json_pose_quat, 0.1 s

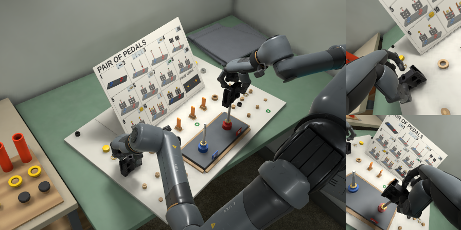R 450 -117 205, 1 8 -100, 100 7 2, 7, tips 17 29 108, 25 59 109, 6 45 63, -14 43 56. L 586 239 66, 0 0 -100, -100 1 0, 19, tips 17 -22 107, 26 -71 109, 6 -44 75, -13 -40 66. Base. Camera -31 740 1045, 46 -54 -71, -76 -66 0
{"right": {"position": [0.450, -0.117, 0.205], "rotation": [0.021, -0.679, -0.733, -0.033], "gripper": 0.007, "thumb": [0.017, 0.029, 0.108], "index": [0.025, 0.059, 0.109], "middle": [0.006, 0.045, 0.063], "ring": [-0.014, 0.043, 0.056]}, "left": {"position": [0.586, 0.239, 0.066], "rotation": [0.002, -0.702, 0.712, 0.000], "gripper": 0.019, "thumb": [0.017, -0.022, 0.107], "index": [0.026, -0.071, 0.109], "middle": [0.006, -0.044, 0.075], "ring": [-0.013, -0.040, 0.066]}, "base": [0.000, 0.000, 0.000]}

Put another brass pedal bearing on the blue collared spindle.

{"right": {"position": [0.450, -0.117, 0.197], "gripper": 0.000, "thumb": [0.018, 0.035, 0.105], "index": [0.024, 0.050, 0.104], "ring": [-0.013, 0.043, 0.056]}, "left": {"position": [0.586, 0.239, 0.058], "rotation": [0.002, -0.703, 0.712, 0.000], "gripper": 0.020, "thumb": [0.017, -0.021, 0.107], "middle": [0.006, -0.044, 0.074]}}
